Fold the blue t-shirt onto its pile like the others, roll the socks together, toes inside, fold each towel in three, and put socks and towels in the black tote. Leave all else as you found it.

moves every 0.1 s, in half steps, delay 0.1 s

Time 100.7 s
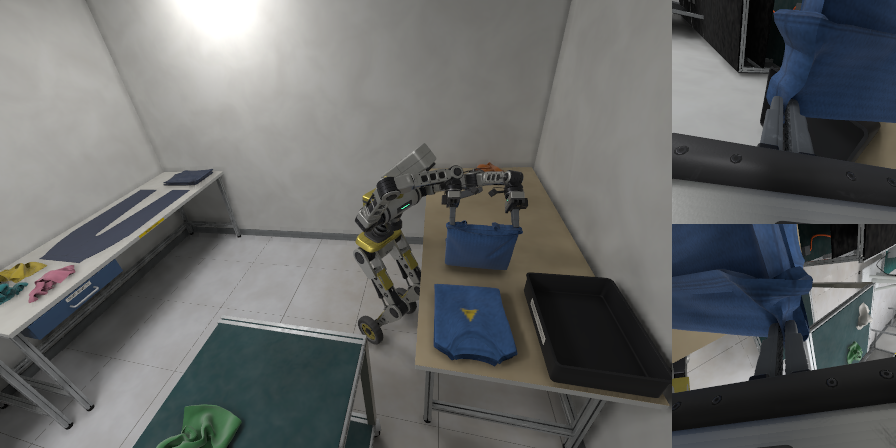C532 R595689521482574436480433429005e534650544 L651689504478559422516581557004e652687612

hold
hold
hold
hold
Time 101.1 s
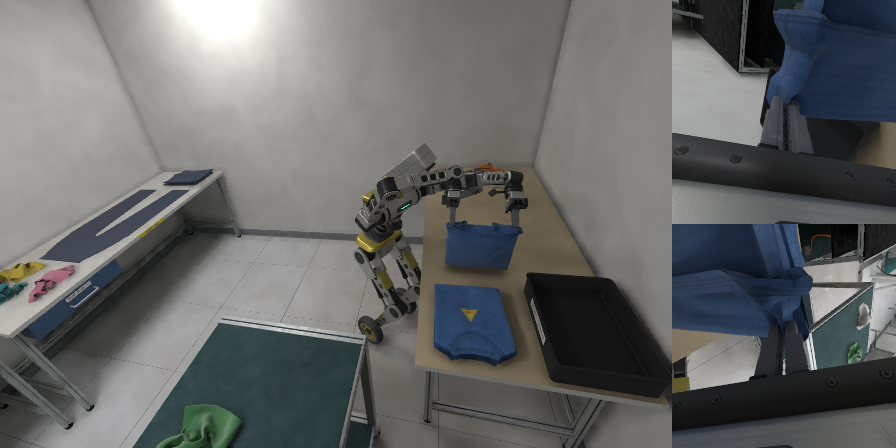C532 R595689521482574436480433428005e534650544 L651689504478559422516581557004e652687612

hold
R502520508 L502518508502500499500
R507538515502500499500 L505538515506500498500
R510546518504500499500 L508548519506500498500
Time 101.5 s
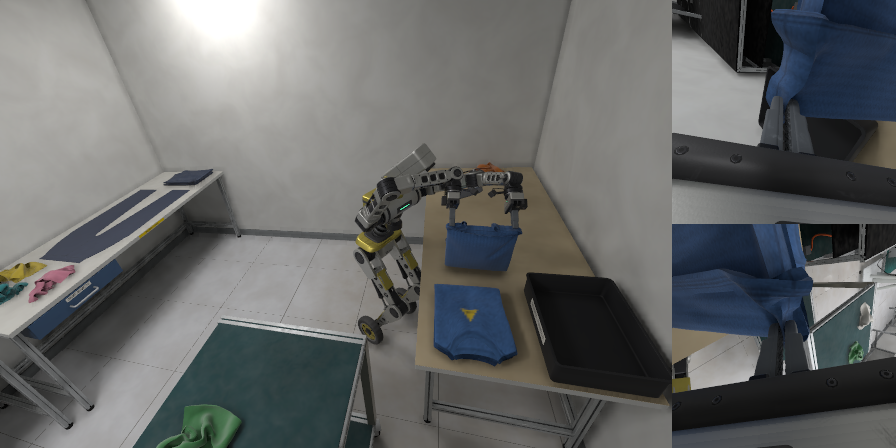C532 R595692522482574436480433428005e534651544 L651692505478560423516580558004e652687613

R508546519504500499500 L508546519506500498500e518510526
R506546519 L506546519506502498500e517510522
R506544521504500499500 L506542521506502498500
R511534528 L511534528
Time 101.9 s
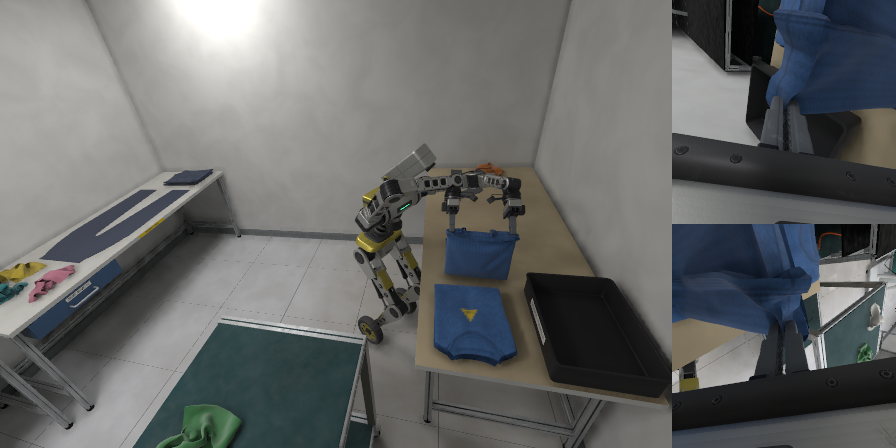C532 R597702526482576437479435427005e537653542 L652702509479564426517577561004e656690617

R513522536504500499500 L511522536
R513516542504500499500 L513516542
R513516542506500498500 L513516542
R514516540506500498500e518500518 L514516540500500500500
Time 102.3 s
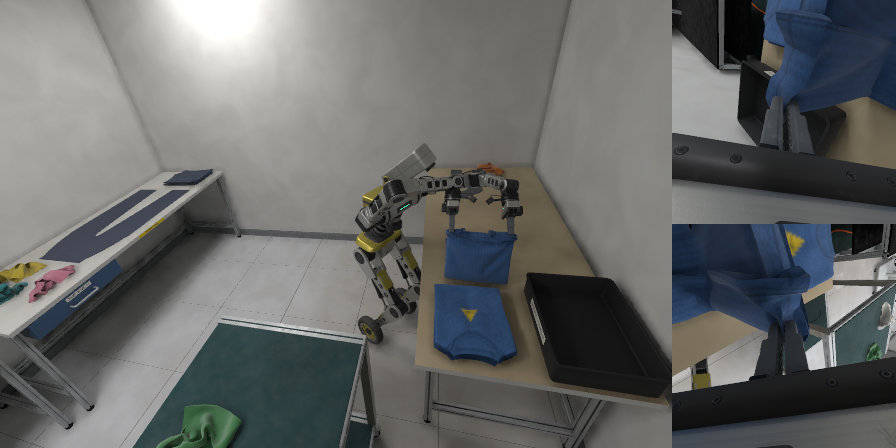C532 R599707534483578440479437425005e541654543 L655707517479564426518577562004e661693625

R515516541506500498500 L514514540
R513514542504500499500 L513514542
R513516542504500499500 L513516542
R514520540504500499500 L512520540
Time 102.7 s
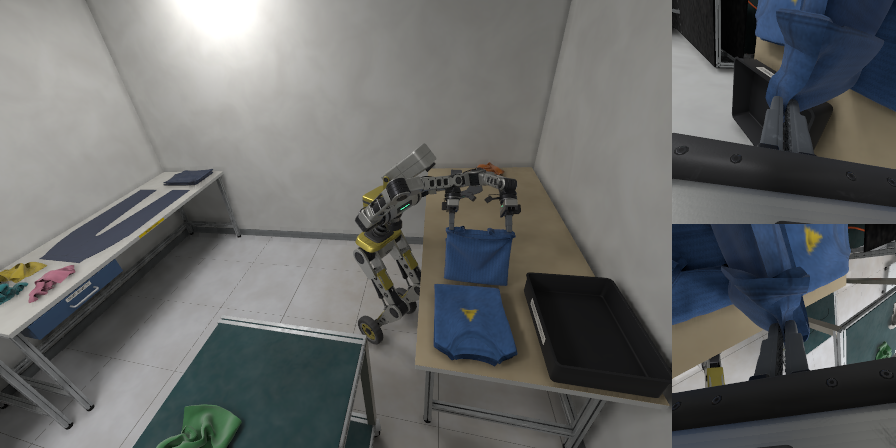C532 R602710543484580443478440423005e545654547 L658710526479564426518577562004e665696634

R514522538506500498500 L514522538502500499500
R514522538506500498500 L514522538
R512522538504500499500 L512522538504500499500
R512524540504500499500 L512524538
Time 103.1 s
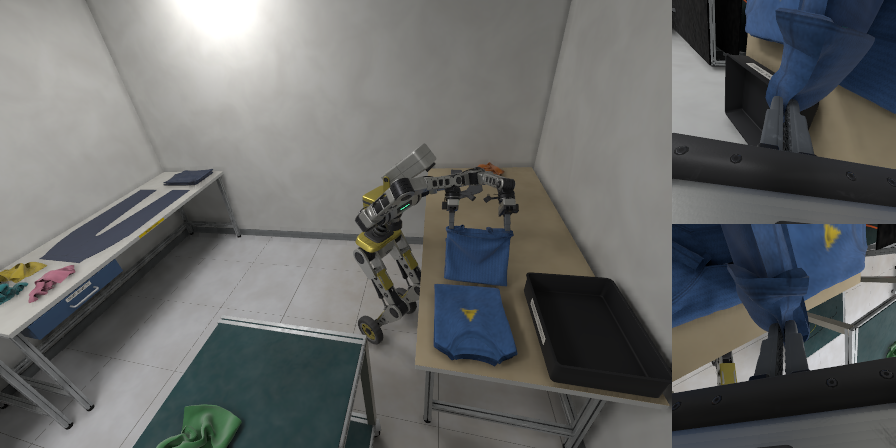C532 R605715551485583446477444421005e549656550 L660715535480565427518576563004e667699643

R512524538506500498500 L512524538
R512522538506500498500e519504519 L514522538502500499500
R511520536504500499500 L511520536
R507512523 L507514523
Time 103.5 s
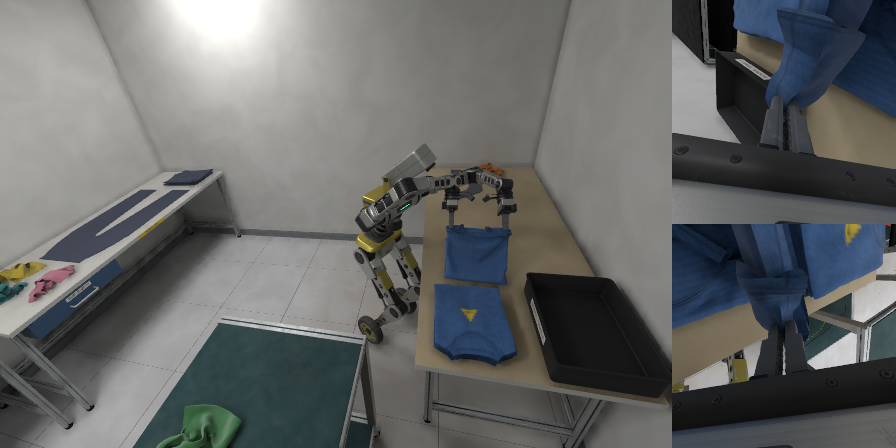C532 R608720560486584448477446419005e554657553 L663720543480566428518575564004e668702651

L502506508
R499500498502500499500 L500500500
L500500500502500499500
R500500500
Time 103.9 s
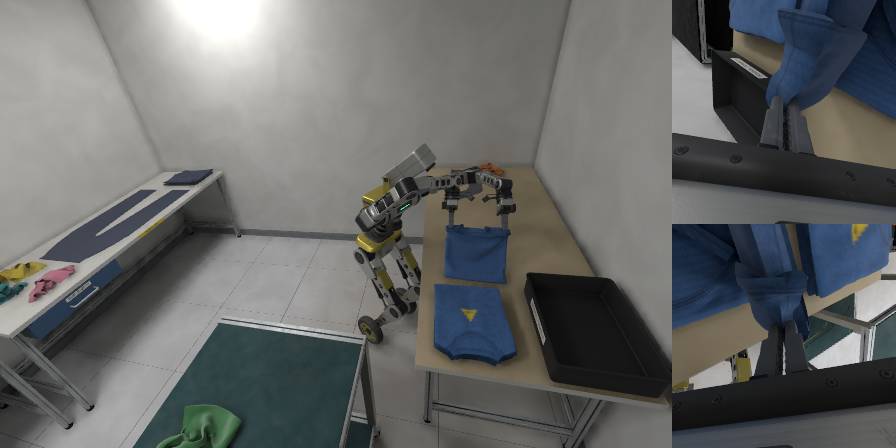C532 R608721562486585449477447418005e555658554 L663721545480567428518574564004e668703654

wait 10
L499498498 B500500501
R499500498 B500500503
R498500499 L497500497500502500500 B500500504
R497500497500502500500 L496500495 B500500506
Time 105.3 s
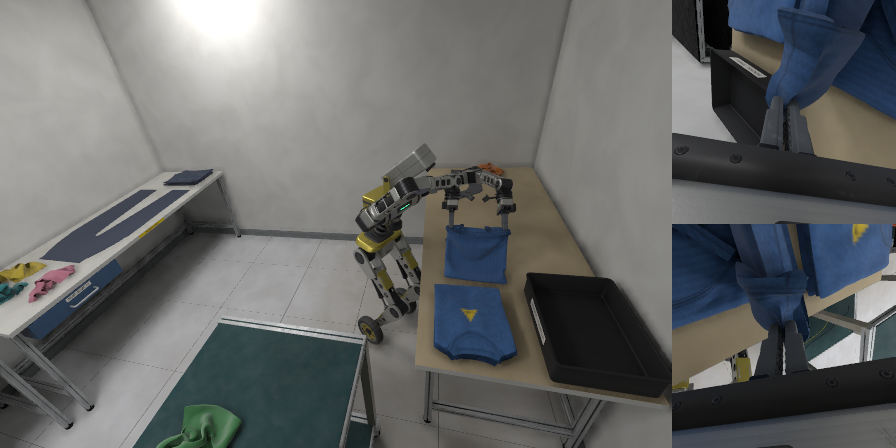C532 R608721562486585449477447418005e555658554 L664721545480567429518574565004e668702654

R497500497 L496500493 B500500507
R494500495500502500500 L495500491498502501500 B500500509
R492500494500502500500 L492500488 B500500510
R493500492500504500500 L490500486500504500500 B500500512
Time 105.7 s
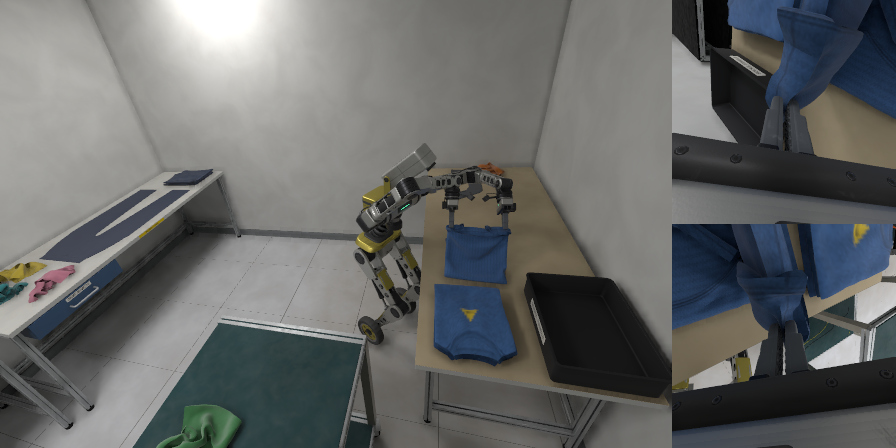C532 R609721562487585449478447418005e556658554 L664721546481567428517574565004e668702655

R491500492500504500500 L488500483500504500500 B500500513
R489500491500504500500 L488500481500504500500 B500500515
R488500489500506500500 L485500479500506500500 B500500516
R488500487500506500500 L485498477500506500500e498490480 B500500517
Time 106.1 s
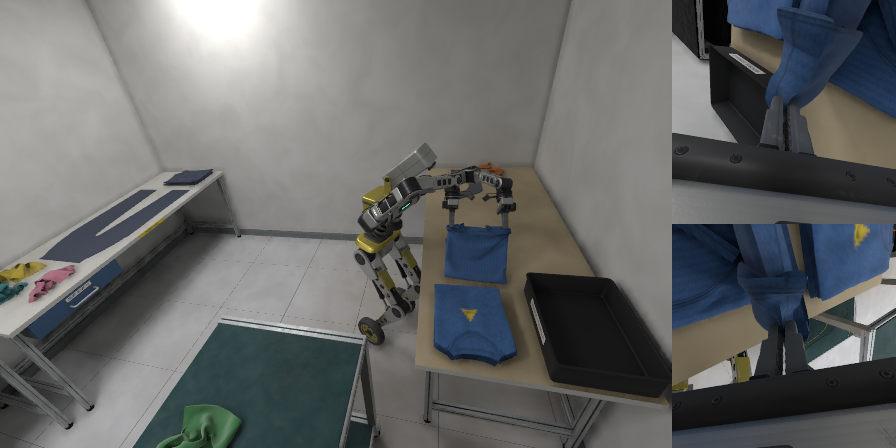C532 R610721563487585449479447418005e558657553 L665721547481567428517574565004e666702656

R486500488500506500500 L482500474500506500500 B500500518
R485498486500506500500 L481498472500506500500 B500500520
R485500484500508500500 L480500470500506500500 B500500521
R482500482501508502500 L480500469498508501500 B500500521
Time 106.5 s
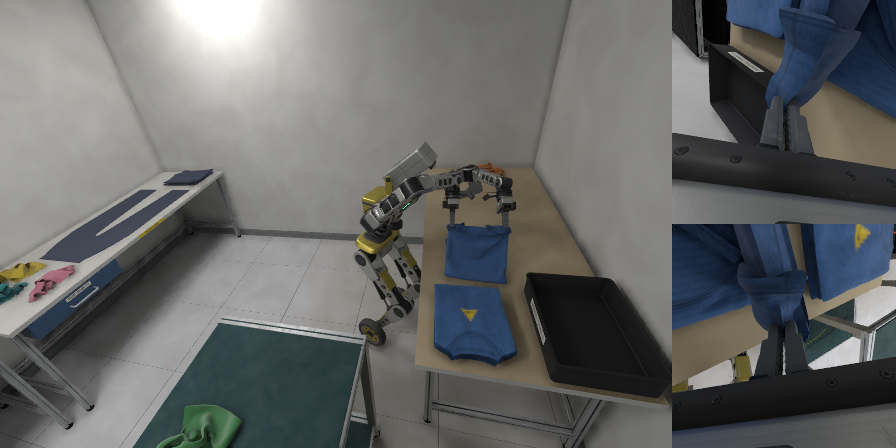C532 R610721564488585449479447418005e560657551 L666721549482567428516574565004e665701657

R481500481501508502500 L477500467498508501500 B500500522
R481500481500508500500 L477500465500508500500 B500500523
R481500481498508501500 L474500464500508500500 B500500523
R480498481500508500500e483492491 L474500462500508500500 B500500523
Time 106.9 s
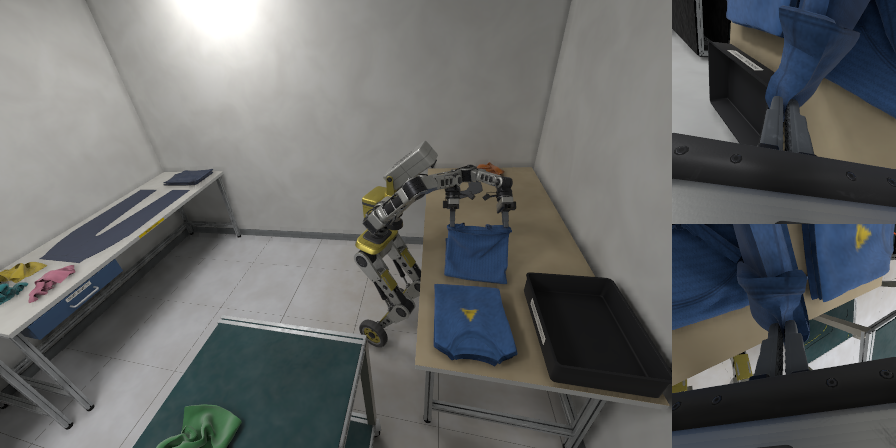C532 R611721564488585449480447417005e562656549 L667721549482567428516574565004e662701658

R479500479500510500500 L474500462500508500500 B500500524
R479500479500510500500 L474498462500510500500 B500500525
R479500479500510500500 L476500461498510501500 B500500525
R479500479500510500500 L475500460498510501500 B500500525
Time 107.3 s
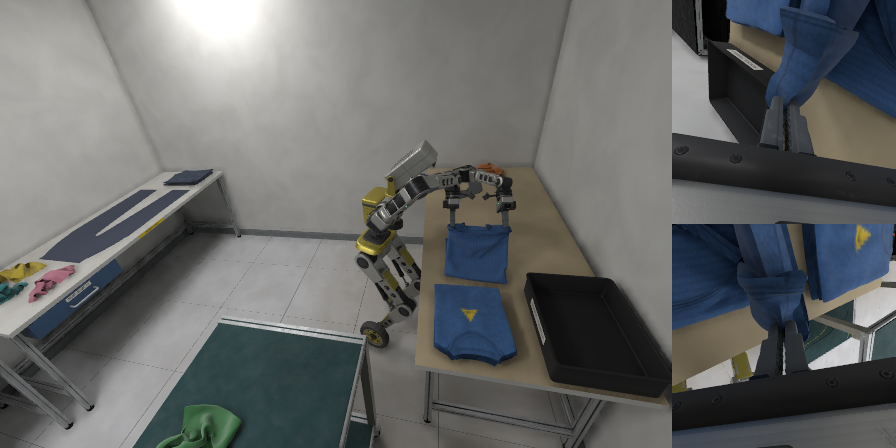C532 R611721564488585448480447417005e565655547 L667721550482567428516574565004e659701657

R478500477500510500500 L473500458500508500500 B500500525
R478500477500510500500 L473500458499508498500 B500500524
R478498477500510500500 L473500460499510498500 B500500524
R479500479501508502500 L473500460500510500500 B500500524
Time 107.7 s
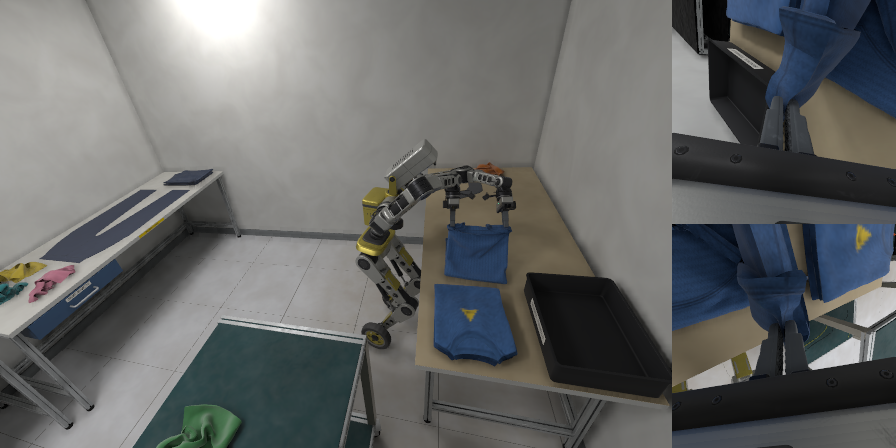C532 R611721564488585449480447417005e567655545 L667721550483567428516574565004e656701657

R479500479500508500500e481494487 L473500460500510500500 B500500524
R479500479500510500500e482492489 L473500460500510500500 B500500523
R479498479500510500500 L474498462500508500500 B500500522
R479500479500510500500 L476500461498508501500 B500500521
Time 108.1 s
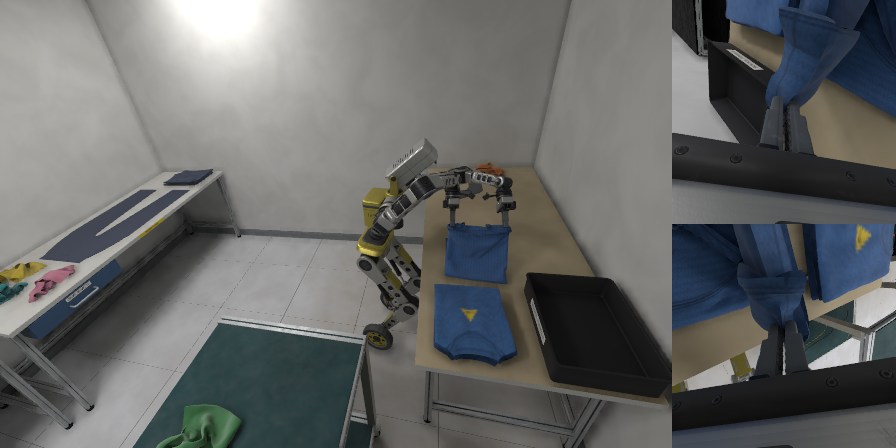C532 R611721565488585449480447417005e569654543 L667721550483567428516574565004e652701655

R479500479500510500500 L476500463498508501500 B500500520
R481500481501508502500 L477500465500508500500 B500500519
R484500482500508500500 L477498465500508500500 B500500519
R482500482498508501500 L479500467500508500500 B500500518
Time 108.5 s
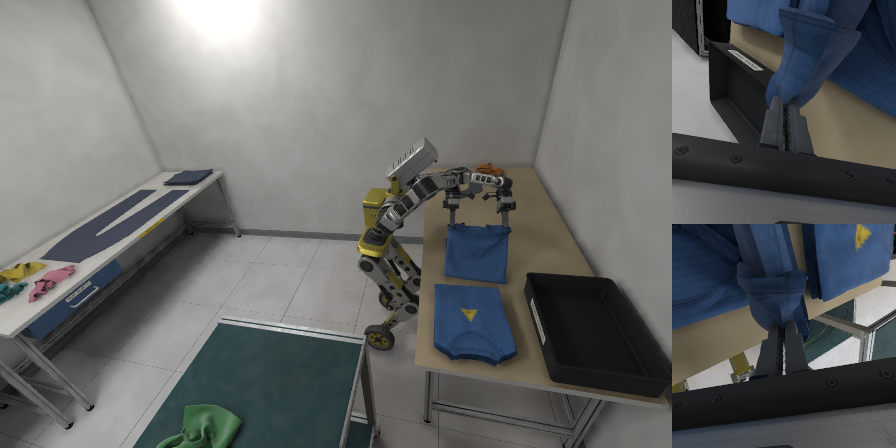C532 R611721564487585449480447417005e571654541 L666721549482567428516574565004e648701654

R483500484500506500500 L480500470500508500500 B500500516
R485500486500506500500 L480500470500506500500 B500500514
R487500485500506500500 L481500472500506500500 B500500513
R488500487500506500500 L484500476500506500500 B500500512
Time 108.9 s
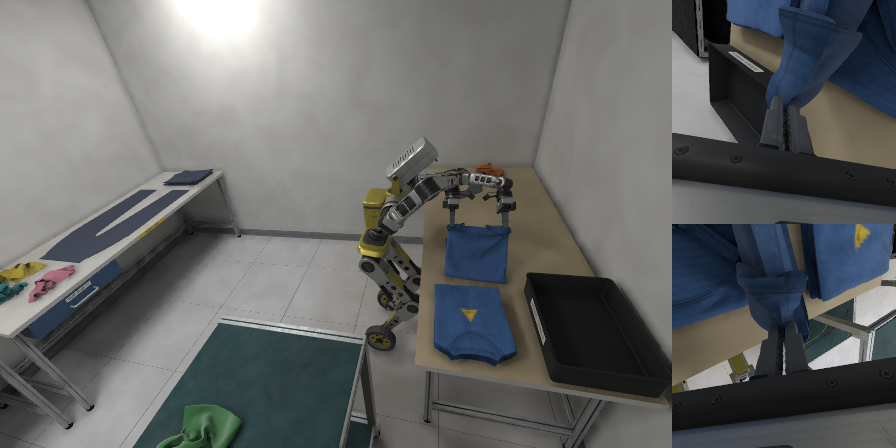C532 R610721564487585448479447418005e573654539 L666721548482567428516574565004e645701651

R488500487500506500500 L485498479500504500500 B500500511
R488500489500506500500 L485498479498504501500 B500500509
R491500490e489496497 L488500481498504499500 B500500508
R491500492500504500500 L491502484500504500500 B500500506
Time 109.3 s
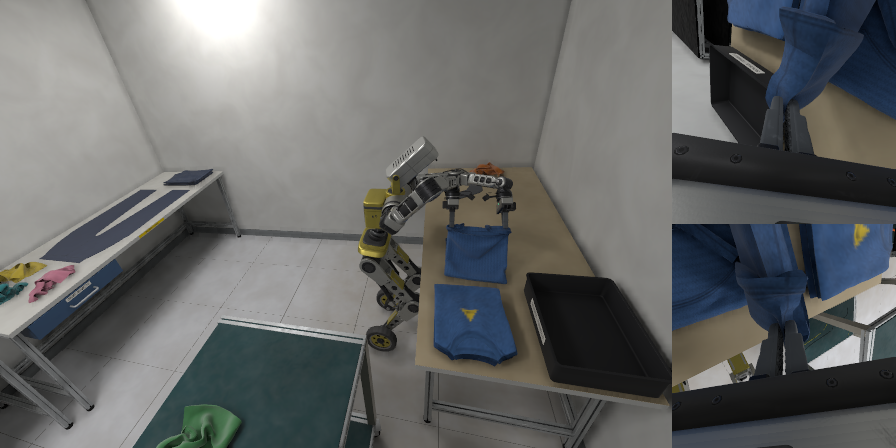C532 R610721563487585449478447418005e574654537 L665721547481567428517574565004e642701649

R492498494 L492500488500504500500 B500500504
R494498494500502500500 L493498490 B500500502
R496500495500502500500 L495500491
R497500497 L496500493500502500500
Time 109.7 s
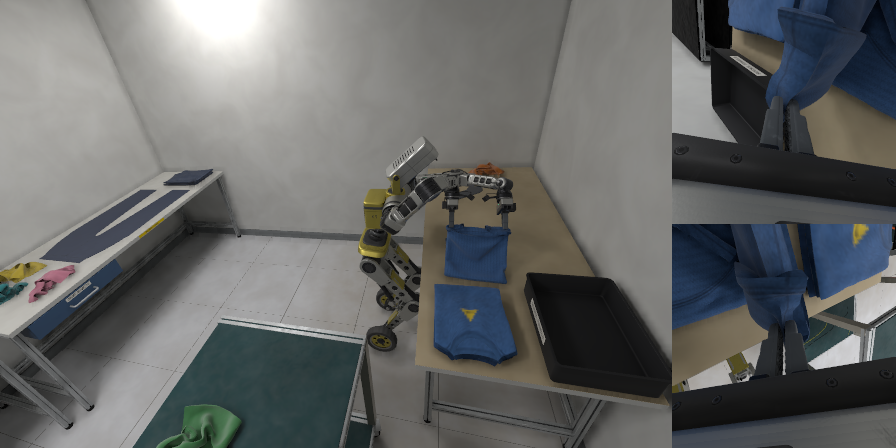C532 R609721562487585449478447418005e573653537 L664721546481567428518574564004e640701647

hold
hold
R500500500 L500500500
L499500498
hold
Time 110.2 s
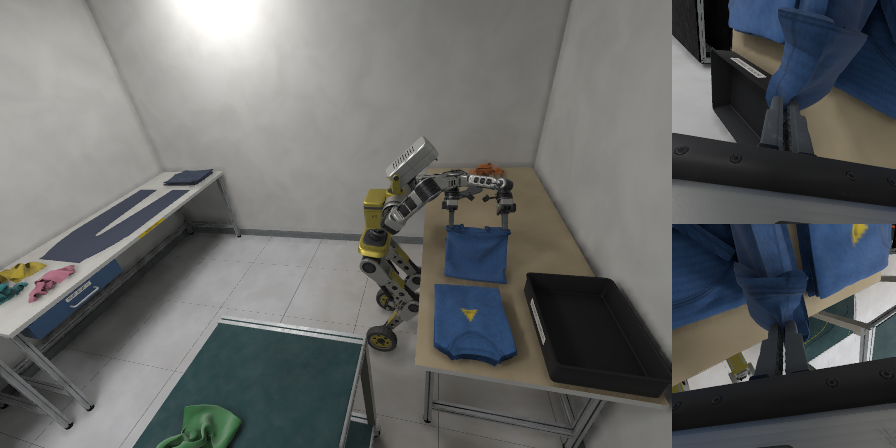C532 R608721562486585449477447418005e573653536 L664721545480567428518574564004e640701646

hold
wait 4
R505514515498500501500 L505514515498500501500
R509528531496500501500 L509528531
R512534540494500502500 L514536540496500501500
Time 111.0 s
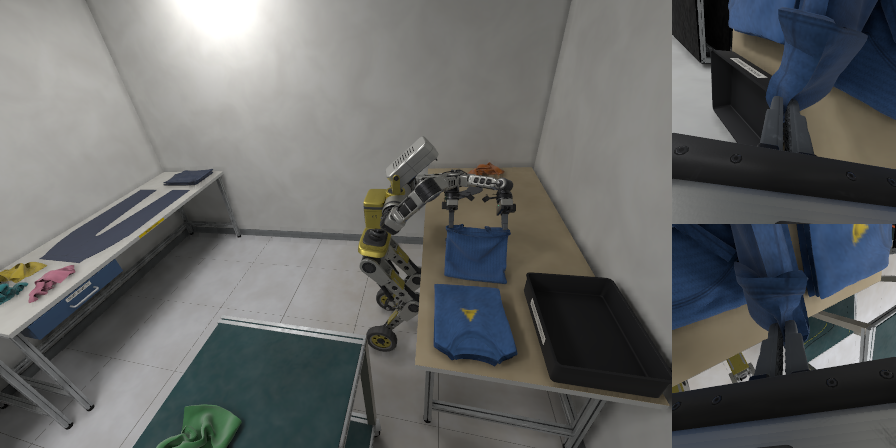C532 R609722563486585449477447418005e574653537 L664722546480567428518574564004e641701647

R512534538496500501500 L511534536496500501500
R511534536496500501500 L511534534
R511534536e534508544 L513534536496500501500
R511534536496500501500 L514534538
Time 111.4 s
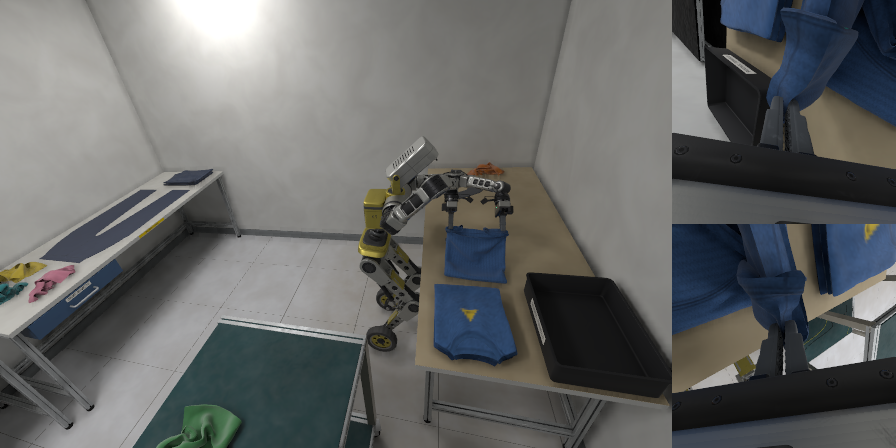C532 R611730571485582445478443421005e583655546 L666730554480565427518576563004e644707657

R511534536496500501500 L511532536496500501500
R511534536496500501500 L511532534
R513532536496500501500 L511534536499500502500
R511534536496500501500 L511534536496502501500
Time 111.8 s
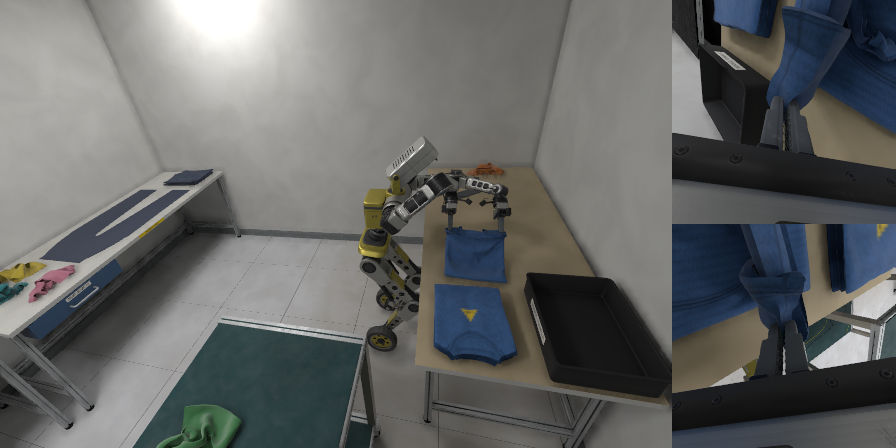C532 R614737579484581443478441422005e590658556 L669737562480563425517577561004e646713666

R511534536496500501500 L511534536496502501500
R511534534496500501500 L512534534496500501500
R509536531496500501500e522524545 L511536530
R511538530496500501500 L509538529498500501500
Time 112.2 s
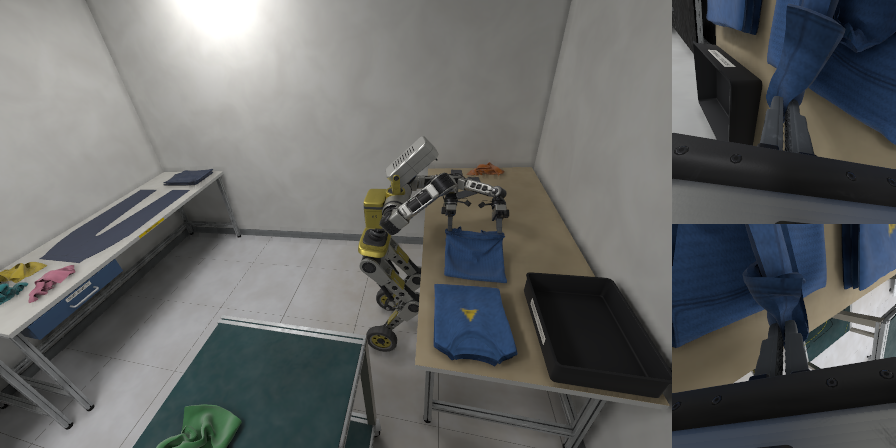C532 R616744587483579440479438424005e597664565 L671744570479561424517579559004e646719673

R511538530496500501500 L509536531498500501500
R509538531496500501500e526542532 L511536530498500501500
R509536531496500501500e529548525 L511538530498500501500
R509536531494500502500e525548528 L511538530498500501500
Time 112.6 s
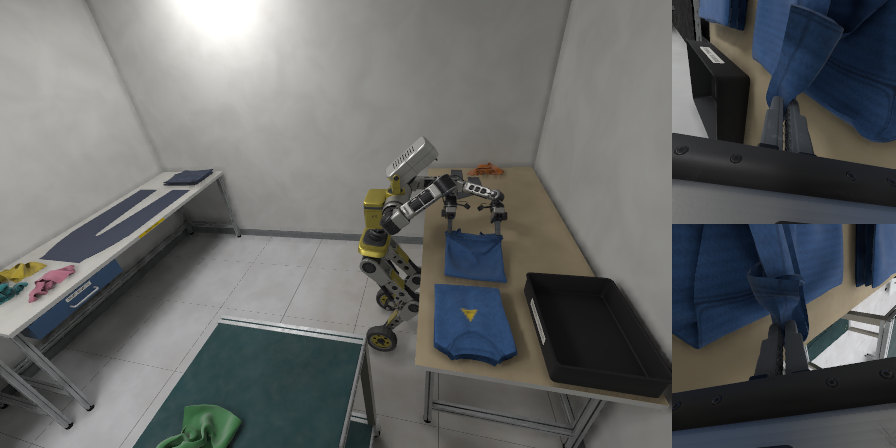C532 R618753593482576438480436426005e602671573 L673752576478560423516580558004e646724678

R509536529e523548528 L509538529496500501500
R507532523496500499500e519544519 L507532523
R505526515e514536512 L504524513
R503522510496500501500e511532509 L503520510
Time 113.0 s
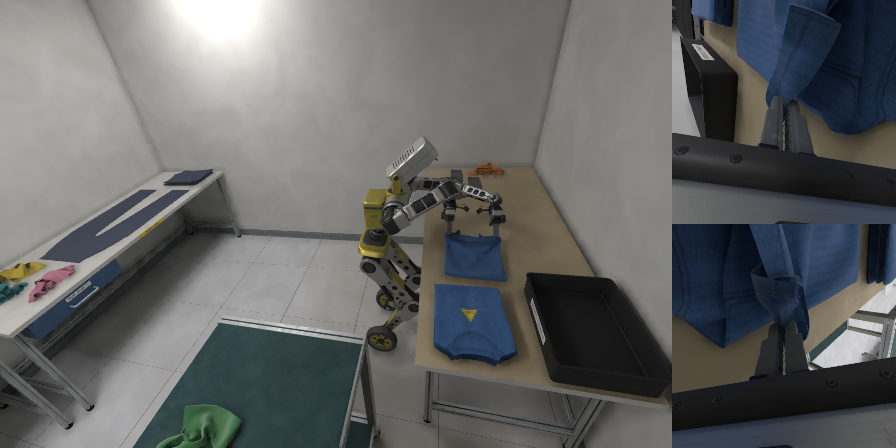C532 R620760599482574435480433429005e607681578 L675760582478558422516581556004e644729683

R503520510e511532509 L504522511
R504522511496498501500e511534509 L504522511498500501500
R504522511496498501500e509532510 L503522510
R503522510496500501500e508532512 L503522510498500501500
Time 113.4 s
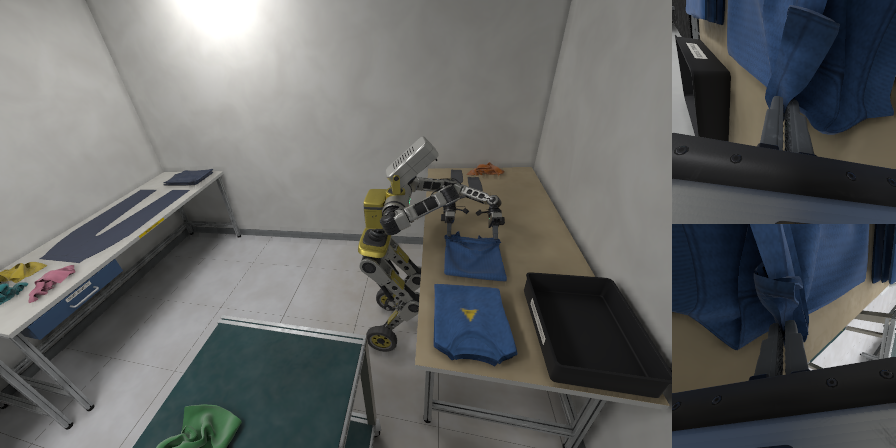C532 R621765602481572434481431430005e609688580 L676765584478558422516581556004e644731684

R503520510e507530508 L503520510
R502512506498500501500 L502512508
hold
L500500500
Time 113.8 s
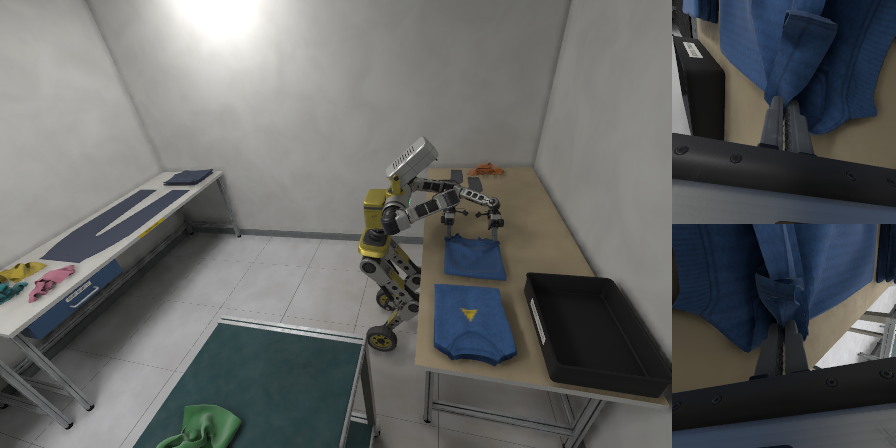C532 R621769604481571432481429432005e610694582 L677769586478557421516582555004e643733685

hold
hold
hold
R500500500500500500515 L500500500500500500516
hold
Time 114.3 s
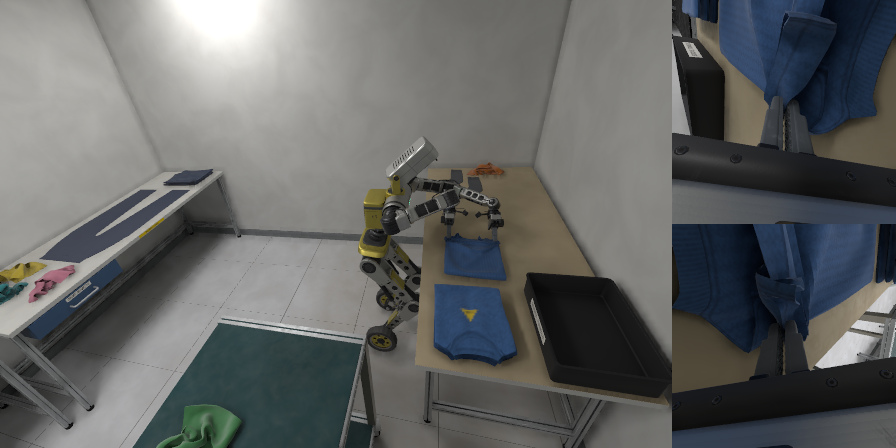C532 R621769604481571432481429432008e610694582 L677769586478558421516582555004e643733685

hold
hold
hold
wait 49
R504498511508500498500 L504498511506500498500
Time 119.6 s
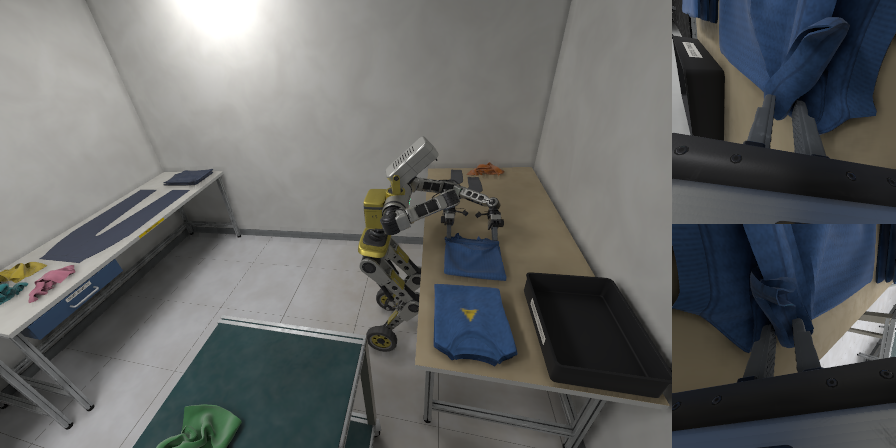C532 R621769604481571432481429432020e610694582 L677769586478558421516582555020e643733685

R507496523515500495500 L508496525511500496500
R508494527519500494500 L510494533515500495500
R508494527519500494500 L507496531515500495500
R508492527519500494500 L509496529515500495500
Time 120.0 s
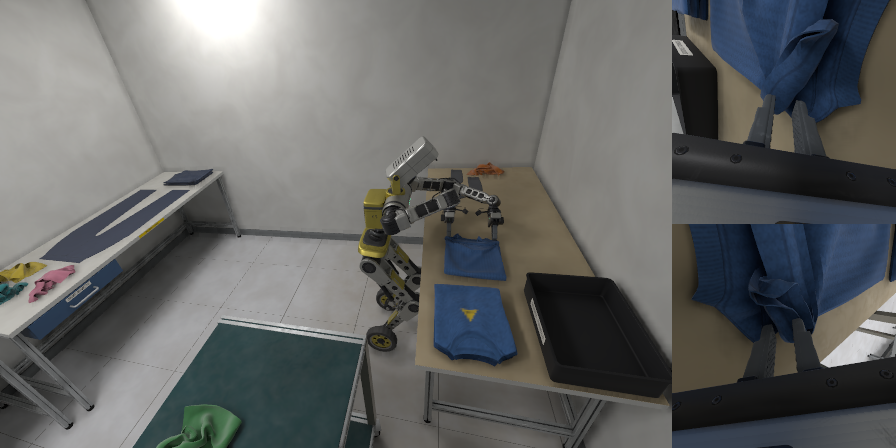C532 R623768607483577439479436426020e610692581 L678768591479563426517577561020e643730687

R508490525521500494500 L509492529516500497500
R504476511523500493500 L502474520523500493500
R498458499524500495500 L497458509531500491500
R493448492523500493500 L494448502533500490500
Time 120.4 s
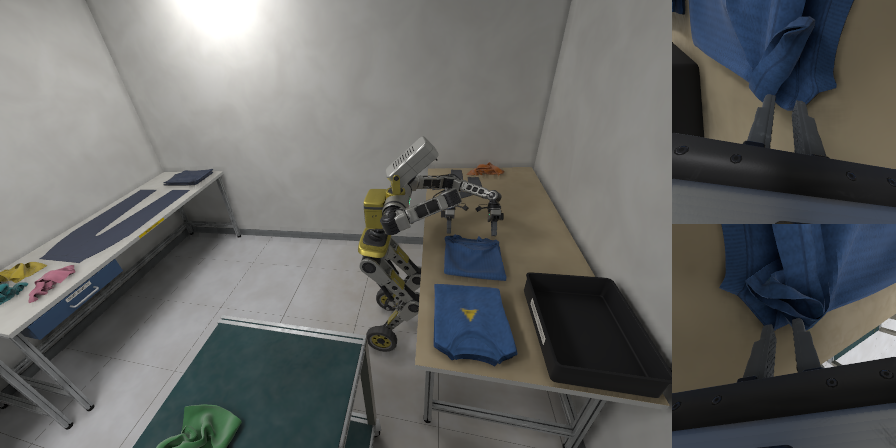C532 R624765612487586452477450417020e610689576 L679766596482574435520568571020e644724689

R493448490525500492500 L494448502533500492500e510430470
R495448489525502494500 L495446506535500491500
R495448491525502494500e479468437 L495446504534500489500
R495448491523500493500 L495446504533500490500
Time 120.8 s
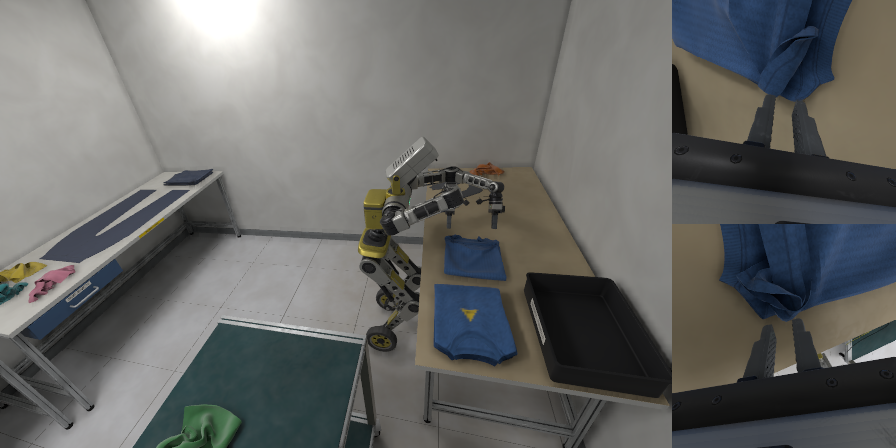C532 R623754610491594468474467409020e607682561 L678754597488589455524547585020e647710683

R493452492521500494500 L495450506531500491500
R496470495514500498500 L499468502521500494500
hold
R502500501500500500500 L501500502
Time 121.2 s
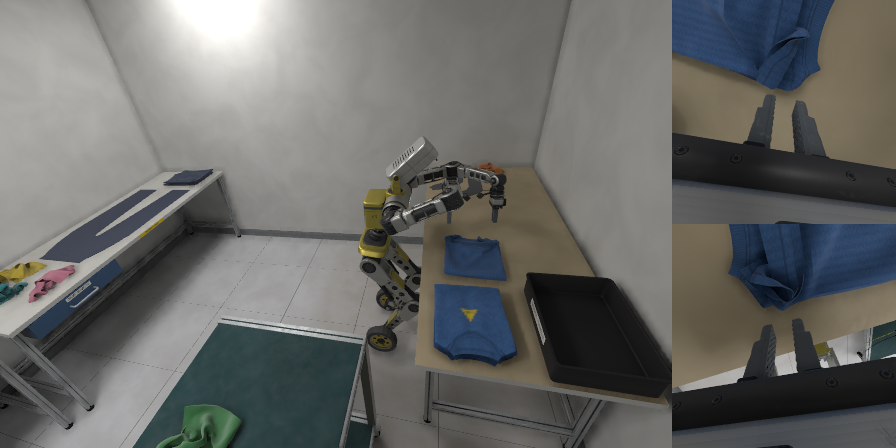C532 R621744608495598483473482405020e602677550 L677744598494597475526526593020e646699675

hold
R498504494500500500492 L496504493501502502492
R499518471 L489520466
R500534446498500501500 L481536437502500499500
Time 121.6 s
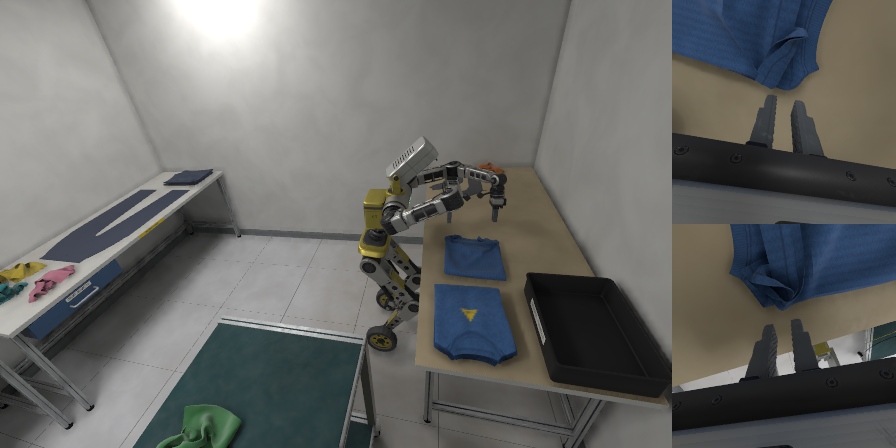C532 R622745608495598483473483405012e602677550 L677744598493597475526525593012e646699674

R498542432496500501500 L475542424506500498500
R498542432496500501500 L474542422
R498542434496500501500e483514453 L475542424504500499500
R500542437e483514459 L476542430503498497500
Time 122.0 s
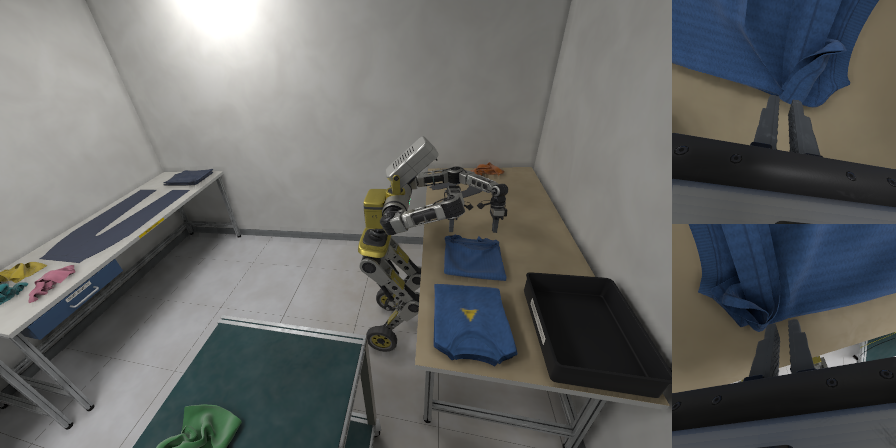C532 R622753595495598481474481406012e600681540 L672753583493597478527523594012e645703660

R500540465498500501500e495516478 L485540459
R502538493 L498538492
R503538510 L505538511500500500500
R504538511 L504538511
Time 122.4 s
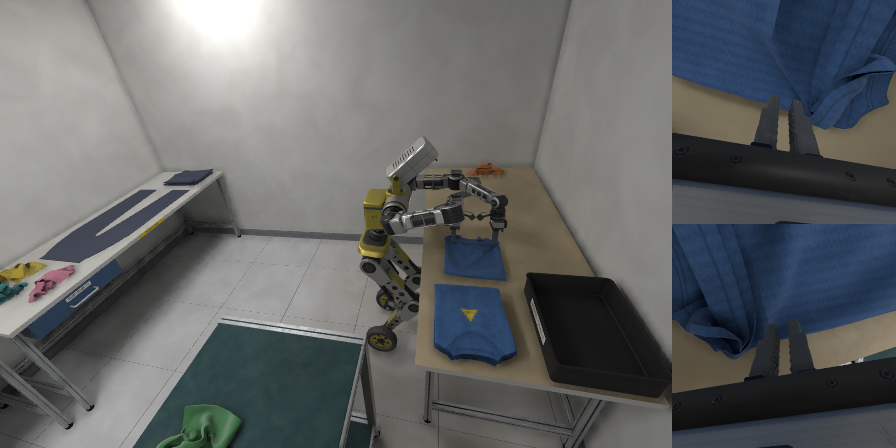C532 R622761587494598480474479406012e599684535 L669761574495598480526521594012e642707650

R503538510 L502536508
R504534511 L504536511
R505524515 L505524517
R505512522 L506512521
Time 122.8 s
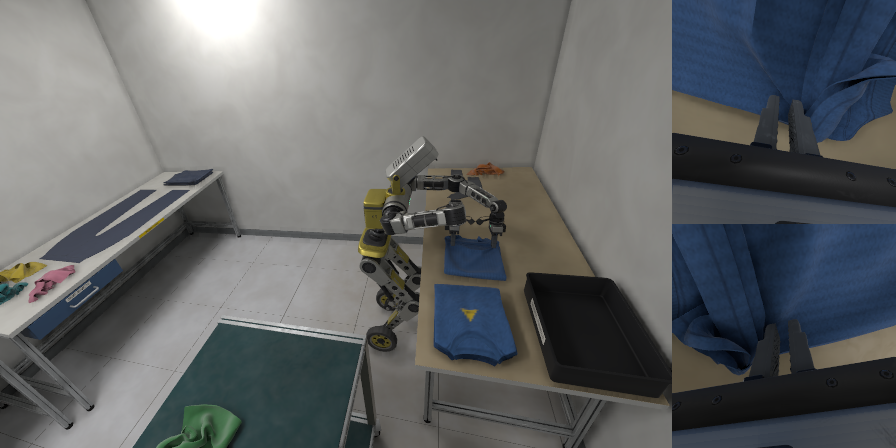C532 R622770589494598480474479406012e603689538 L670770576494598480526521594012e643711652

R506508525 L508506525
R508506527 L508506527
R509504529 L509504529
R509500531 L509502531
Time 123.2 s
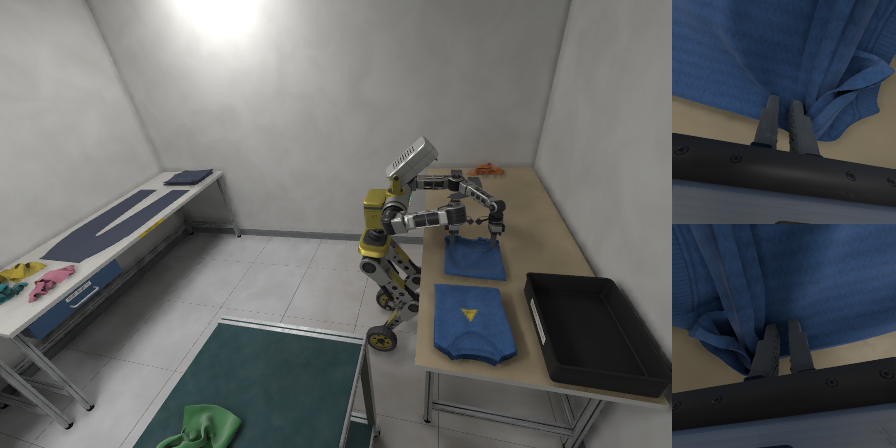C532 R624772595494598480474479406012e605691542 L671772581495598480526521594012e645712657

R510500533 L508500533
R511500534 L511500534
R509500535 L511500534
R508500533 L510500533
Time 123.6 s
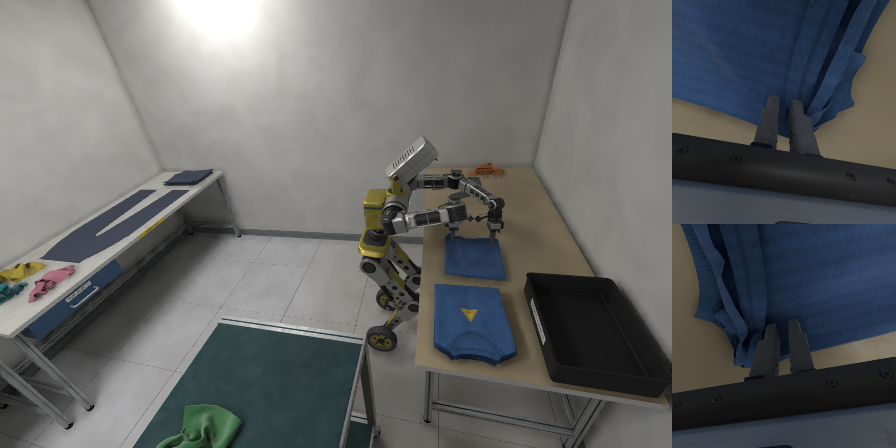C532 R626772601494598480474479406012e608692549 L673772588495598480526521594012e646712664

R510500533e508500533 L510500533
R510500533 L510498533
R509494529 L509494531
R508488527 L506488525
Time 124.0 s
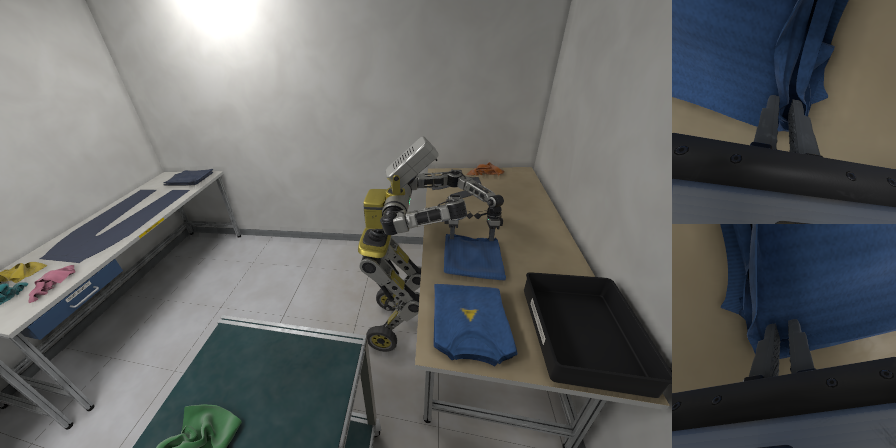C532 R628772609494598480474479406012e610693556 L676772595495598480526521594012e647712671

R508486525 L505486524
R507482523 L507482523
R504466511502500499500 L504466511502500499500
R500446500506500498500 L500446500504500499500
